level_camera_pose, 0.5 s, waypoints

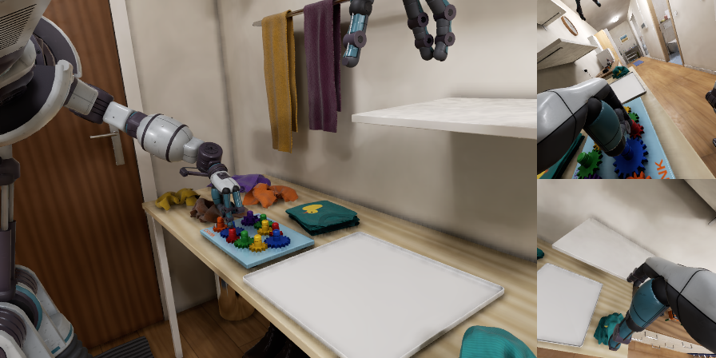R 181 -8 607, 0 100 0, 92 0 38, 119, tips 21 -14 152, 30 130 154, 6 130 155. L -151 440 1141, 11 94 -33, -55 33 77, 0, tips 30 -54 100, 26 -60 154, 9 -54 93. Camera 518, -2 26 96, 100 8 0
R545498402500600500592500538119t500500500i500500500m500500500 L462610535511594467445533577000t500500500i500500500m500500500

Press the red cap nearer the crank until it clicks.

R546498402500600500592500538119 L462615535510594467445533577000i500500501
